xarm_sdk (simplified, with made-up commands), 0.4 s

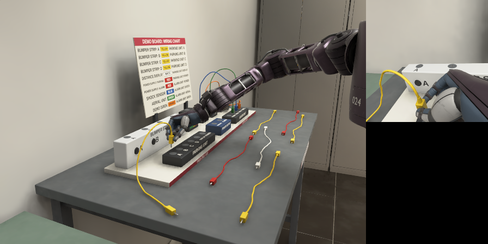R 524 -312 98, 39 67 -63, 86 -50 0, 2, tips 13 29 104, 14 50 105, 6 38 52, -8 36 47, -18 35 43. Base. Camera 550 609 396, -6 -96 -26, -100 7 -1
arm.set_servo_cartesian([524.3, -311.7, 98.0, -179.9, -51.2, 59.6])
arm.set_gripper_position(19)
arm.move_thumb(12.9, 29.4, 104.5)
arm.move_index(14.0, 50.0, 105.0)
arm.move_middle(5.6, 37.6, 52.4)
arm.move_ring(-8.2, 35.6, 46.9)
arm.move_little(-18.4, 34.6, 42.7)
base.move(0.0, 0.0, 0.0)

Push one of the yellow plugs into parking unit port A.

arm.set_servo_cartesian([519.0, -309.6, 90.7, -180.5, -51.6, 60.1])
arm.set_gripper_position(1)
arm.move_thumb(13.8, 40.9, 100.6)
arm.move_index(15.6, 37.6, 100.2)
arm.move_middle(5.6, 37.6, 52.3)
arm.move_ring(-8.3, 35.3, 47.0)
arm.move_little(-18.1, 34.6, 42.7)
base.move(0.2, 0.1, 0.0)
